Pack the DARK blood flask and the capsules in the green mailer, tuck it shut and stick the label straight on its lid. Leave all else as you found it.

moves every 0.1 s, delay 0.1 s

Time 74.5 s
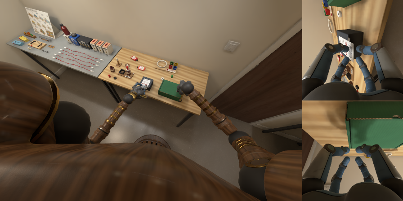C564 R578702382523581554458458581032t500474677i525500677m500525677r475500677e624652261 L480718394533558575548558434040t500530679i529500679m500471679r471500679e404667251

Rt500507498i490500496m500490496r510500496 L503498506
Rt500500501i500500501m500500501r499500501
R500499499t500501499i498500499m500498499r502500499
Rt500508497i489500495m500489495r511500495
Rt500501501i501500502m500501502r499500502 Lt500497500i498500500m500503500r503500500
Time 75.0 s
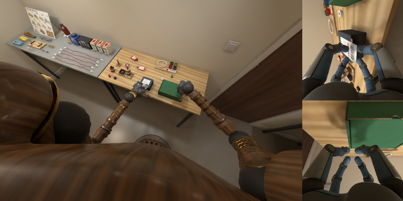C564 R578702382523581554458458581028t500476678i523500678m500523677r477500677e624652261 L481717397533557575549558434040t500530679i529500679m500471679r470500679e407669253

Rt500504498i493500497m500494497r506500497 Lt500495500i496500500m500505500r505500500
Rt500495503i508500504m500508504r492500504 Lt500495500i496500500
Ri505500502m500505502 Lt500495500i495500500m500505500r505500500
Lt500495500i495500500m500505500r505500500
Lt500495500i495500500m500505500r505500500
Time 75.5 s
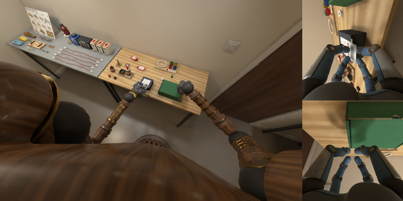C564 R578702382523581554458458581026t500477678i522500678m500522678r478500678e624652261 L481717397533557575549558434028t500524679i525500679m500476679r476500679e407669253

Lt500495500i495500500m500505500r505500500
Lt500495500i495500500m500505500r505500500
Lt500495500i495500500m500505500r505500500
Lt500495500i495500500m500506500r506500500
Lt500495500i495500500m500506500r506500500
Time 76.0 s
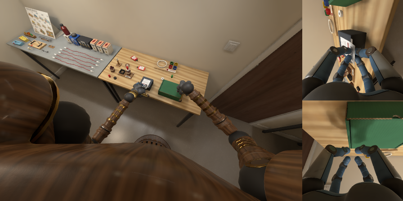C564 R578702382523581554458458581028t500476679i523500679m500523678r476500678e624652261 L481717397533557575549558434014t500516679i518500679m500483679r483500679e407669253

Lt500495500i495500500m500503500r506500500
Lt500500499i494500500m500501499r506500500
Li499500499r507500499
Lt500497499i496501498m500505498r504500498
Lt500492498i491502495m499509496r508499495
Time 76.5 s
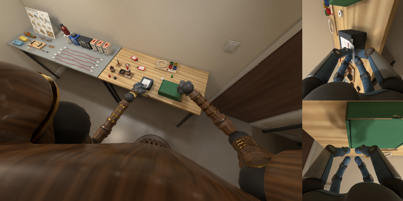C564 R578702382523581554458458581028t500476679i523500679m500524678r476500678e624652261 L481717397533557575549558435009t500514679i514499680m501485679r489501681e407669253

L500500498t500489495i486502492m499515493r513499491
Lt500489494i485502491m499516491r515500490
L499500500
L500496503
L502489508i486503492e504502510
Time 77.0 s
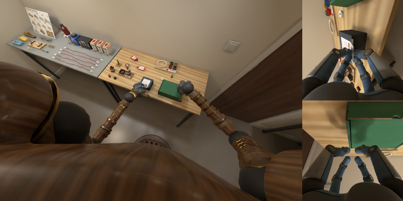C564 R578702382523581554458458581028t500476679i523500679m500524678r476500678e624652261 L482717397533557575549558435004t500511679i513498679m501487679r490499679e407669253

L506480517i486501492m498513493
L511470524i487500493m499511494r514498491
L512461524m500512493
L513453522r514499492
L519454516499501498500t500494497i492500496m500509495r510500495e532508519
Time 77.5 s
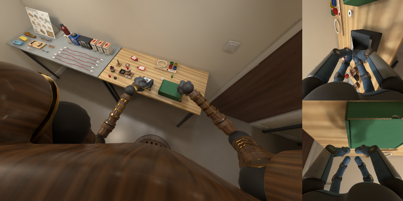C564 R578702382523581554458458581028t500476679i523500679m500524678r476500678e624652261 L486703406533558575548557434002t500511679i511500678m500489678r489500679e414671260

L528459512498503496500i492500495
L537468512497505494500
L544477513496508493500
L545484512497512493500
L542488510498515492500t500493496
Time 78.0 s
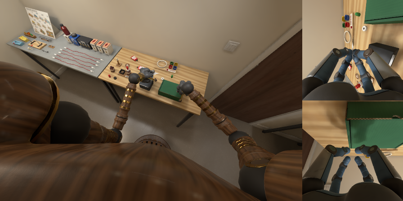C564 R578702382523581554458458581028t500476679i523500679m500524678r476500678e624652261 L505686414546558567546549426003t500511679i511500678m500489678r489500679e439675271

L533491506499516493500
L525493503500517494500i491500495r511500494
L518495501501518494500
L515496500502519494500t500492495i489500494m500511493r512500493
L513498498502519496500t500491495i488500493m500513493r513500492
